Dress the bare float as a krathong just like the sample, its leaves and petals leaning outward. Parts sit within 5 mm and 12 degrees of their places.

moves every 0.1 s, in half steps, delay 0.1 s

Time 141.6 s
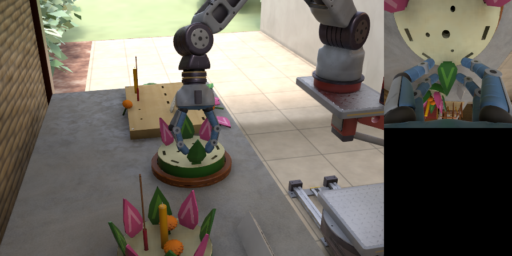C525 R503620473502594466598504517051t518467647i518533647m482524648r482472649e562513549

hold
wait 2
Rm500510500r500494500
Rr500491500
Rm500510500r500491500
Rm500504499r500498499
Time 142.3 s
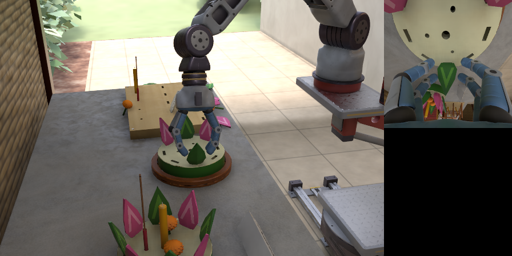C525 R503620473502594466598504517051t518467647i518533647m482532648r482466649e562513549

Rm500500499r500502498
Rm500498499r500503498
Rr500502499
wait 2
R500490500
R500478500
R500456500
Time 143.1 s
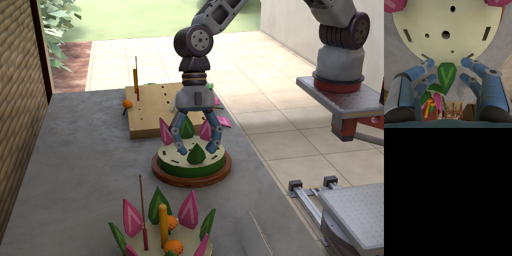C525 R503619473502594466598504517051t518467647i518533647m482533647r482467647e563512549

R500436500
R500410500
R500398500
R502398502
R502406502
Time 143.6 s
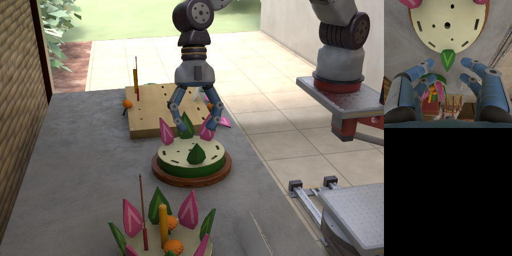C525 R503600473502594466598504517051t518467647i518533647m482533647r482467647e568504553

R500422500
R500440500
R500460500
R500474500
hold
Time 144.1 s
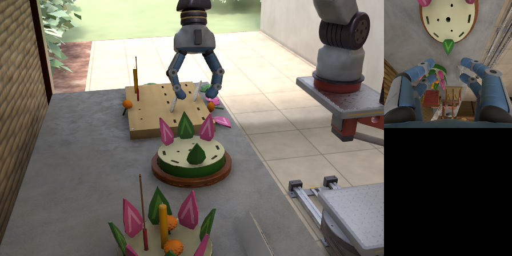C525 R503584474502594466598504517051t518467647i518533647m482533647r482467647e570501556

R500498500
hold
hold
hold
B500496500
B500483500
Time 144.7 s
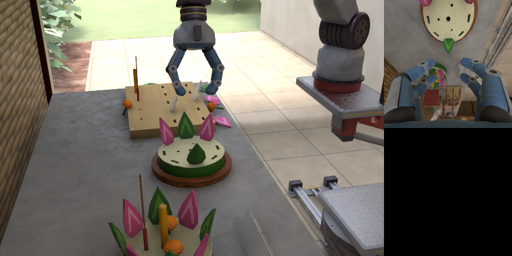C525 R503583474502594466598504518051t518467647i518533647m482533647r482467647e570501556

B500466500
B500454500
B500451500
B500459501
B500474501
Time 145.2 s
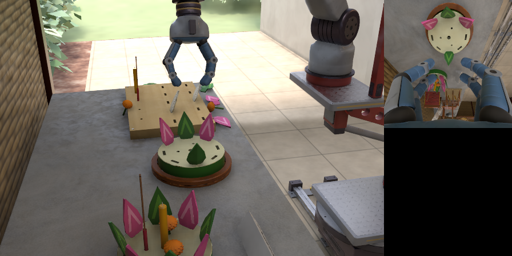C525 R499583493502594466598504518051t518467647i518533647m482533647r482467647e566501575

hold
R500500498
hold
hold
hold
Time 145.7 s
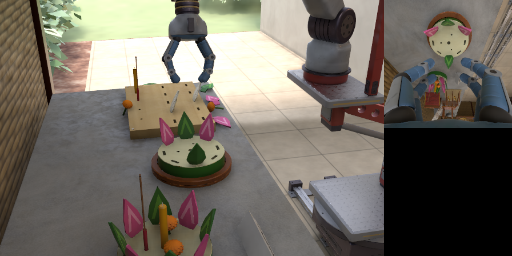C525 R499583495502594466598504518051t518467647i518533647m482533647r482467647e566501577

hold
R505506507502498502500
R510512516505496505500
R517522531510492512500
R523534546517486519500
R535544560526480526500
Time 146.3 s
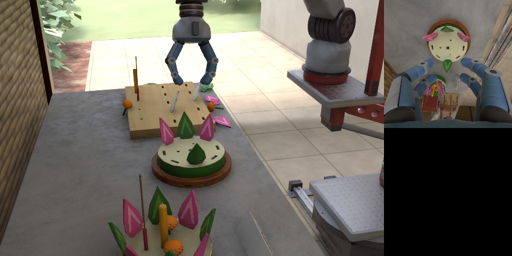C525 R502588503496597475596511526051t518467647i518533647m482533647r482467647e570497579

R538552569533476532500
R541554571539472535500
R540554569545470534500
R540552565548470532500
R538552565550472530500
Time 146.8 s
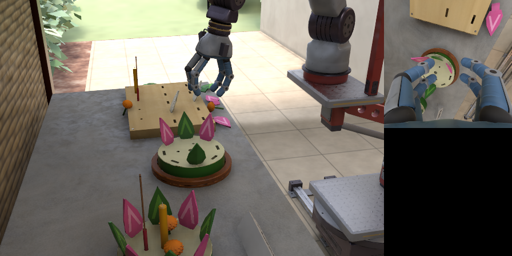C525 R511601519474597502583521551051t518467647i518533647m482533647r482467647e581491579

R538552567550472528500
R538554567552472527500
R540556567553474525500
R540556567553476523500
R538554567550480518500
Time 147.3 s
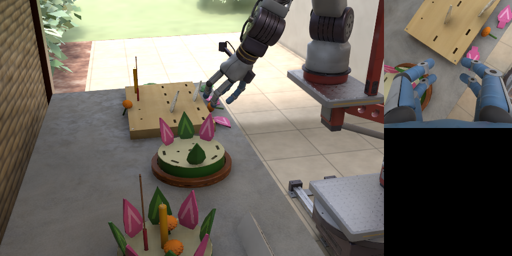C525 R521613537451581533564508576051t518467647i518533647m482533647r482467647e586494571

R533550562542484515500
R528544553533488511500
R524536542525492508500
R517524531517496505500
R511516518510498502500
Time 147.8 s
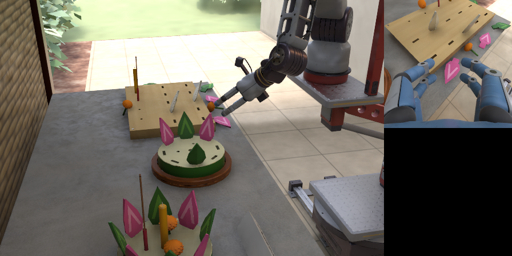C525 R527623549440565547556492582051t518467647i518533647m482533647r482467647e587500562

R507506509
R502502502502500500500
hold
hold
hold
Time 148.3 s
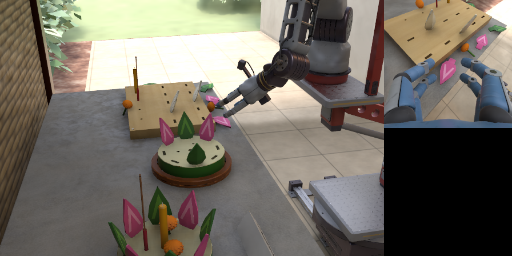C525 R528624551440564548556490583051t518467647i518533647m482533647r482467647e587501561

R498506502
R495514503
R493524503
R494532501
R496536501
R500536502
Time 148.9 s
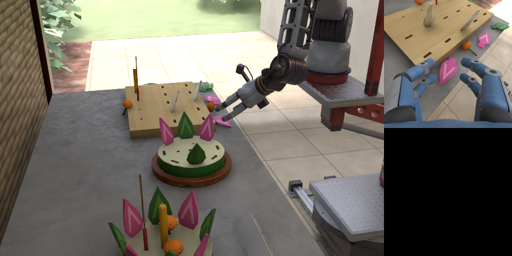C525 R527629551440564548556490582051t518467647i518533647m482533647r482467647e584505558

R503526505
R507516507
R516508513
R526504516
R529500521
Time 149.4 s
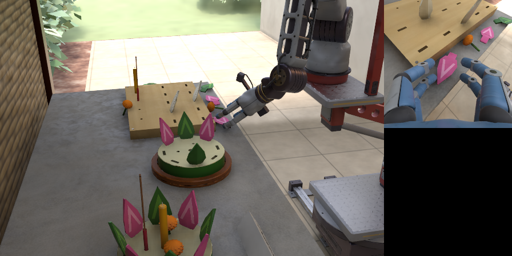C525 R529634553440564548556490582051t518467647i518533647m482533647r482467647e584506556

R525500520
R518500517
R513500510
hold
R502500502
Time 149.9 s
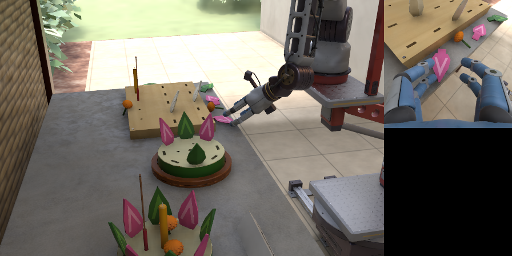C525 R534634557440564548556490582051t518467647i518533647m482533647r482467647e586505557

hold
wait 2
R500488500
R500476500
R496464499498500502500
R490462500497500506500
